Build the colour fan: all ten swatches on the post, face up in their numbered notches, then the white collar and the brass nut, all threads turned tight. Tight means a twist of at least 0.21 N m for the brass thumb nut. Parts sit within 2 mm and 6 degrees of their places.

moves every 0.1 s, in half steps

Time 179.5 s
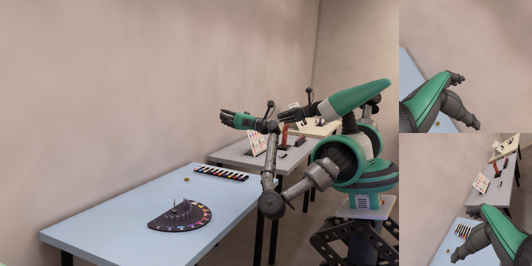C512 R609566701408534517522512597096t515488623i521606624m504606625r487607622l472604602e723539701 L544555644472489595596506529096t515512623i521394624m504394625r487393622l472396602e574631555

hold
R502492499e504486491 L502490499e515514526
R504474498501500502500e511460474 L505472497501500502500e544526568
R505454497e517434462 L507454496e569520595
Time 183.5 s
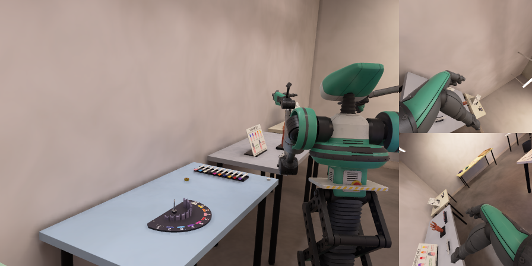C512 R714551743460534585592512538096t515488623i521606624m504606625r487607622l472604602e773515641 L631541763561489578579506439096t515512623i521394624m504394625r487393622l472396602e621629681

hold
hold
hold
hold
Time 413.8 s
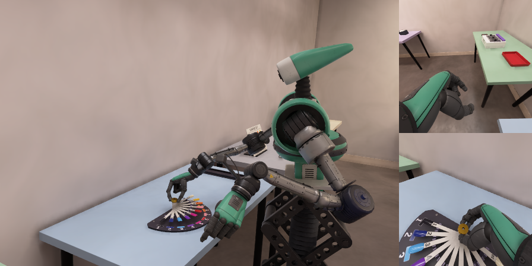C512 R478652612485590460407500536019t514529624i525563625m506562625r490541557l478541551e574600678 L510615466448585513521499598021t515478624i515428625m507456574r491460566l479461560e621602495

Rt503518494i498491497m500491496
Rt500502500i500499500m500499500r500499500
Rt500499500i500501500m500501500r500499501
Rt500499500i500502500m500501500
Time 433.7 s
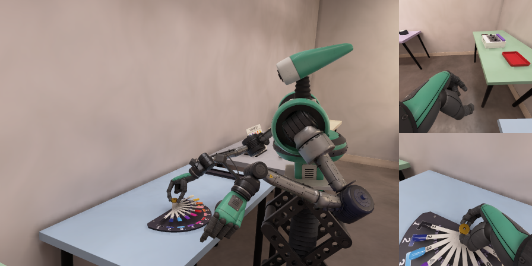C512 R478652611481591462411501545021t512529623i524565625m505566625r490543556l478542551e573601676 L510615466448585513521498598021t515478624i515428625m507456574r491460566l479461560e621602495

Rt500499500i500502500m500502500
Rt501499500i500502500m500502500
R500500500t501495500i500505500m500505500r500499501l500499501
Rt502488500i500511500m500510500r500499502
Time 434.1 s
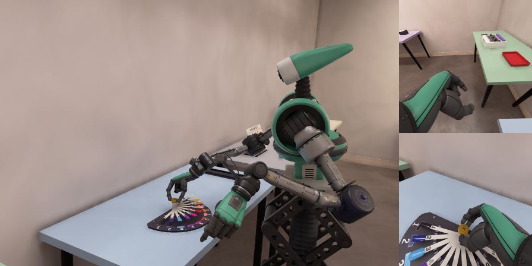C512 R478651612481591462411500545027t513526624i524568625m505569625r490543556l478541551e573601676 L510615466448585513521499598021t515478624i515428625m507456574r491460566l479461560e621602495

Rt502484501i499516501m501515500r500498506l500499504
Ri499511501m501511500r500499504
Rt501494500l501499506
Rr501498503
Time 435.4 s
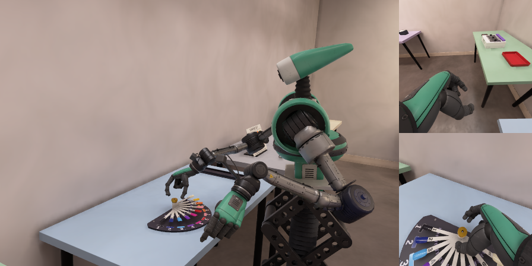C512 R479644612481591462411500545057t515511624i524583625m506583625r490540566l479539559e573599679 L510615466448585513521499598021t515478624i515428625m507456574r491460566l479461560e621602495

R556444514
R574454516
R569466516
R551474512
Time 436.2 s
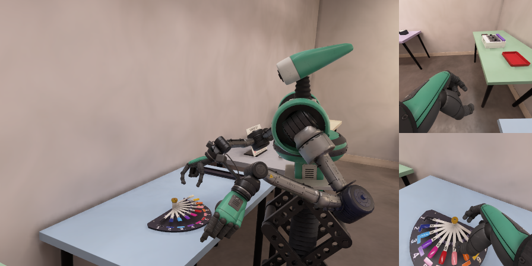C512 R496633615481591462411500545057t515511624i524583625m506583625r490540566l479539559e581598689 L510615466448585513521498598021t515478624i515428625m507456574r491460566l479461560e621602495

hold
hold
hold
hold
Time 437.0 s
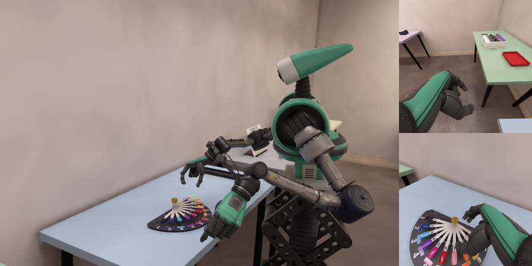C512 R495633615481591462411500545057t515511624i524583625m506583625r490540566l479539559e581598689 L510615466448585513521499598021t515478624i515428625m507456574r491460566l479461560e621602495

done
